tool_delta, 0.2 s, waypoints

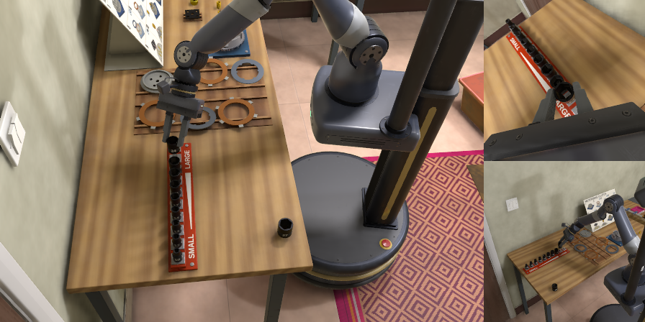R -170 953 819, -22 75 -62, -94 -1 33, 32. Base. Camera 1045, 1 79 62, 100 -1 0

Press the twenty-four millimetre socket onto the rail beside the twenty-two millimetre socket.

R490500510500500500468 B500500500
